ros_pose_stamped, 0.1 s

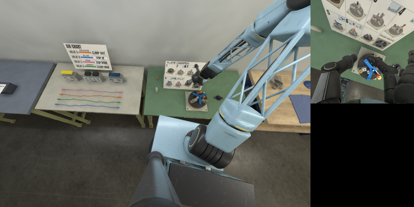R 596 14 269, 32 10 -94, 48 -87 7, 27, tips 0 -26 176, 30 125 156, 0 24 178, -30 124 157. Camera -4 216 1071, 37 9 -92, 23 -97 0
pose: {position: {x: 0.5956, y: 0.0144, z: 0.2689}, orientation: {x: -0.953, y: -0.251, z: -0.168, w: 0.008}}
gripper: {position: 0.0273}
thumb: {thumb_x: 0.0000, thumb_y: -0.0265, thumb_z: 0.1759}
index: {index_x: 0.0303, index_y: 0.1245, index_z: 0.1565}
middle: {middle_x: 0.0000, middle_y: 0.0241, middle_z: 0.1782}
ring: {ring_x: -0.0303, ring_y: 0.1241, ring_z: 0.1573}

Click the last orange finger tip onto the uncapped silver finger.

pose: {position: {x: 0.6114, y: 0.0555, z: 0.2787}, orientation: {x: -0.939, y: -0.310, z: -0.150, w: 0.014}}
gripper: {position: 0.0280}
thumb: {thumb_x: 0.0000, thumb_y: -0.0268, thumb_z: 0.1764}
index: {index_x: 0.0303, index_y: 0.1246, index_z: 0.1564}
middle: {middle_x: 0.0000, middle_y: 0.0244, middle_z: 0.1783}
ring: {ring_x: -0.0303, ring_y: 0.1243, ring_z: 0.1570}
